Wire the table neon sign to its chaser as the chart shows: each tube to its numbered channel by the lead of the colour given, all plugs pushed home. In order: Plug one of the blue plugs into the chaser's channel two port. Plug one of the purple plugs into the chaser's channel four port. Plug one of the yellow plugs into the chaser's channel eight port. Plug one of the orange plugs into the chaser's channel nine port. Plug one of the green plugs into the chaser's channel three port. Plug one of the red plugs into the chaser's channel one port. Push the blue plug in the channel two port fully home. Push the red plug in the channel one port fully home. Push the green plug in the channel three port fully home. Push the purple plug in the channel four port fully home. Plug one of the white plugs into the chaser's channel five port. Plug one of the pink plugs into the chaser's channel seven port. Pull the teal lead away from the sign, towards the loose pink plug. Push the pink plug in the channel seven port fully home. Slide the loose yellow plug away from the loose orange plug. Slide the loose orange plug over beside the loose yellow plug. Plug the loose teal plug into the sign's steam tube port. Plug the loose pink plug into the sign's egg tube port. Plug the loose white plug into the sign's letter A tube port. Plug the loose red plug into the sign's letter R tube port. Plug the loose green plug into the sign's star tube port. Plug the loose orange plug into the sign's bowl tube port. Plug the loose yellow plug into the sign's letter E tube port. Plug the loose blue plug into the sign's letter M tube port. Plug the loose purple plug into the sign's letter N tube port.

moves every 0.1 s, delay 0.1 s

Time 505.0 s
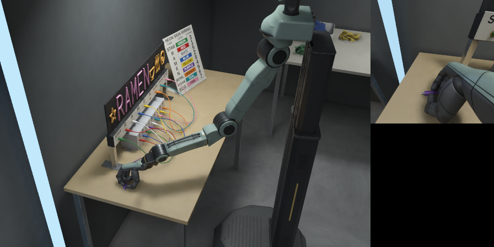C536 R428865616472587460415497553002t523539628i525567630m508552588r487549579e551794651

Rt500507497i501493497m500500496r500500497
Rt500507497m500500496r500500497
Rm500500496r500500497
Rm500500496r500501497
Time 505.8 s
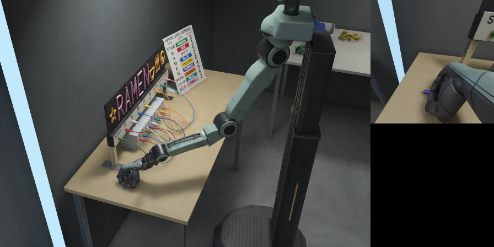C536 R429865617472587460415497553000t523541628i525565630m508552578r487550570e551794651

R523488497500506500500t500503499m500501500
R534488496501511500500t500504498
R544490494501515499500t500505498i501495498r500501500
R550491492501517499500t500506497i501494497m500500499
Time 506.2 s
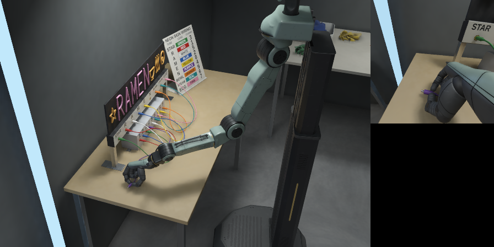C536 R438860616468588464421497561000t523541629i525565631m508554577r487551568e562799652

R552492494501518499500t500507497
R551493498501518500500i501493496r500500499
R549494506500518500500t500508497
R546496515500517500500
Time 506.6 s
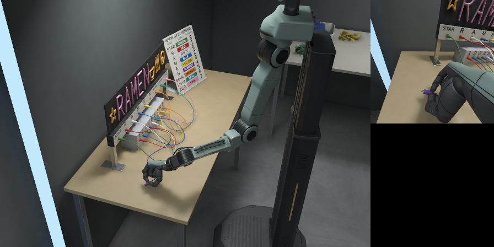C536 R460856614460588475440496580000t523541628i525565631m508554576r487552568e577804653

R543498523500517500500
R542499530499517501500
R541499533499516502500
R540499535499516502500
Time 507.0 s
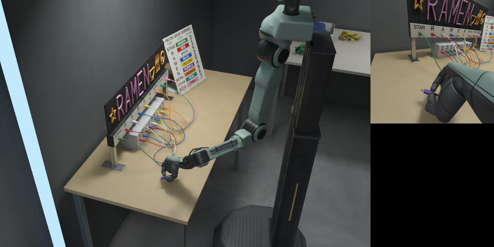C536 R480854624453587485463496593000t523541629i525565631m508554576r487551567e590807659

R539499535499516501500
R538500535500516501500
R535500536502516500500
R531500538504516498500
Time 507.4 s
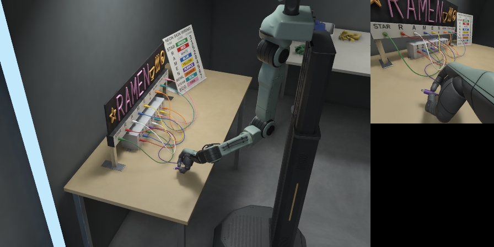C536 R497854640448585495486497599000t523541629i525565631m508554576r487551567e601807668

R525499541507515496500
R519499544509514494500
R516500545511514493500
R515500546512514492500
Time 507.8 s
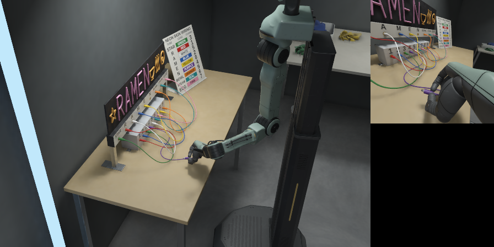C536 R509853659453587514508488599000t523541629i525565631m508554576r487551567e606807671

R515500545512514492500
R514500546512514492500
R514499546511514493500
R514499546510514493500
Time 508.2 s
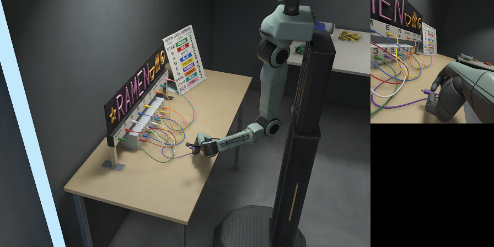C536 R516853680468587537525470592000t523541629i525565631m508554576r487551567e606807670

R513497547506514495500
R512495547501513498500
R511493545497513500500
R511491543494512502500
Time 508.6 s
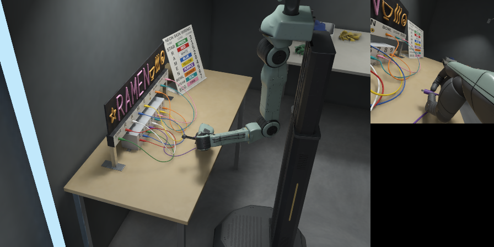C536 R522852702483586548540462583000t523541629i525565631m508554576r487551567e606807668

R509490541491511504500
R509491540490512505500
R508490541491512505500
R506489541491510504500
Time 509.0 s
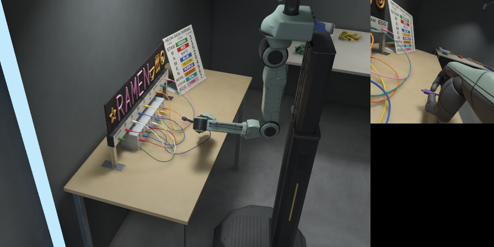C536 R527848719487592538557476579000t523541629i525565631m508554576r487551567e606807666

R501488540491509504500
R490485534494505504500
R478483527497500505500
R466481518499496505500
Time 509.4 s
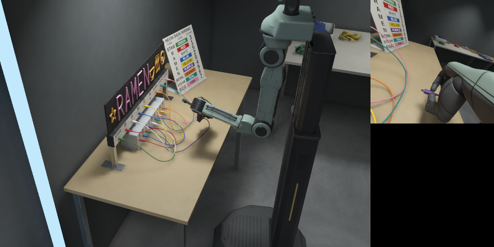C536 R527843736485595527567490574000t523541629i525565631m508554576r487551567e598807667

R458480512501493504500
R453479510502491504500t500506497
R453479509502490505500i501494497
R453479509502490505500
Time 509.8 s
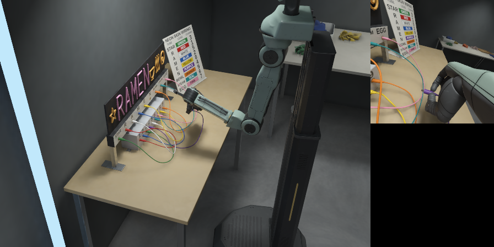C536 R509834742476594524560494580000t523541629i525565631m508554576r487551567e585806672

R454479509502490505500t500507497i501493496
R454480510502490505500
R455481510502490505500
R458486509502491505500
